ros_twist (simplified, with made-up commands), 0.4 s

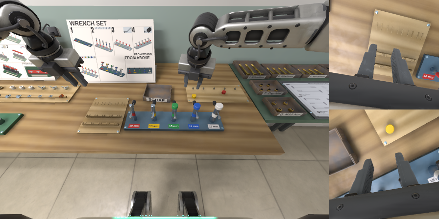R 504 -111 122, 24 -7 -97, -29 -96 0, 38. L 472 312 156, 21 -1 -98, -1 -100 0, 25. Base. Head 0 50. Camera 117 0 425, 64 0 -77, 0 -100 0

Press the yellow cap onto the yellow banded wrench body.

right_twist: {linear: {x: 0.092, y: -0.070, z: -0.138}, angular: {x: 0.00, y: 0.00, z: 0.00}}
right_gripper: {position: 0.038}
left_twist: {linear: {x: 0.000, y: 0.000, z: 0.000}, angular: {x: 0.00, y: 0.00, z: 0.00}}
left_gripper: {position: 0.025}
cmd_vel: {linear: {x: 0.000, y: 0.000}, angular: {z: 0.000}}
head: {pan: 0.00, tilt: 0.00}
